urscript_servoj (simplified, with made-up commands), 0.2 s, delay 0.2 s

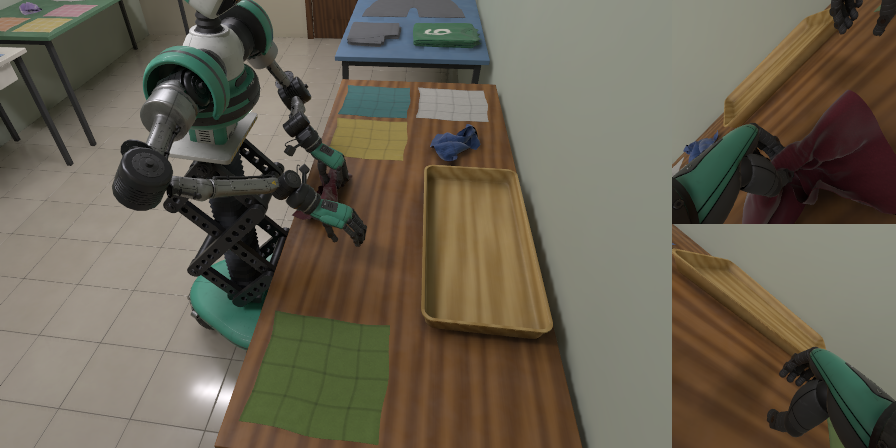R joints 28 86 -58 129 9 -43 81, 424 -291 867, 21 1 -98, 98 1 21, 49, tips 15 15 124, 21 79 126, 4 79 126, -13 80 122, -27 82 109. L joints 27 25 -70 122 -5 -88 64, 341 -25 831, 4 0 -100, -99 17 -4, 3, tips 16 -41 123, 21 -57 125, 4 -60 124, -13 -56 122, -27 -57 109. Torso joints 295. Base. Camera 566 -1150 1680, -14 74 -66, 99 16 -3
right: servoj([0.4843, 1.4973, -1.0192, 2.2581, 0.1561, -0.7457, 1.4140])
right: rq_move(124)
right: set_thumb([0.015, 0.015, 0.124])
right: set_index([0.021, 0.079, 0.126])
right: set_middle([0.004, 0.079, 0.126])
right: set_ring([-0.013, 0.080, 0.122])
right: set_little([-0.027, 0.082, 0.109])
left: servoj([0.4732, 0.4355, -1.2190, 2.1349, -0.0866, -1.5423, 1.1091])
left: rq_move(247)
left: set_thumb([0.016, -0.041, 0.123])
left: set_index([0.021, -0.057, 0.125])
left: set_middle([0.004, -0.060, 0.124])
left: set_ring([-0.013, -0.056, 0.122])
left: set_little([-0.027, -0.057, 0.109])
set_torso([0.295])
set_base([0.000, 0.000, 0.0000])

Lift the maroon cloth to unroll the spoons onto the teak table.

right: rq_move(125)
right: set_thumb([0.015, 0.014, 0.124])
right: set_middle([0.004, 0.080, 0.126])
left: servoj([0.5031, 0.4143, -1.1792, 2.1578, -0.0405, -1.5975, 1.0738])
left: rq_move(255)
left: set_thumb([0.015, -0.043, 0.122])
left: set_index([0.021, -0.056, 0.125])
left: set_ring([-0.013, -0.055, 0.122])
